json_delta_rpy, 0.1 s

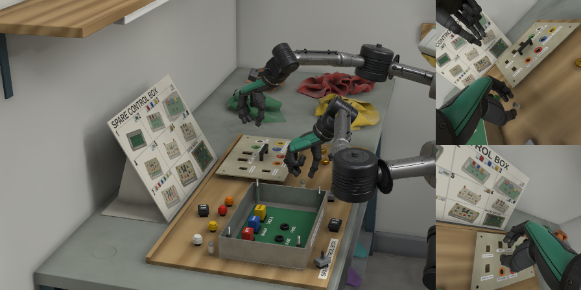R 661 -38 186, 0 -1 -100, 88 -48 1, 26, tips 15 26 124, 24 68 125, 6 67 125, -10 40 66, -21 39 60. L 501 19 73, -1 -1 -100, -98 18 1, 23, tips 15 -28 124, 24 -66 125, 6 -65 125, -10 -40 66, -21 -39 59. Base. Camera 162 1782 898, 29 -88 -38, -95 -31 -2

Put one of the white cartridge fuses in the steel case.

{"left": {"position": {"x": 0.5, "y": -0.4, "z": -4.5}}}
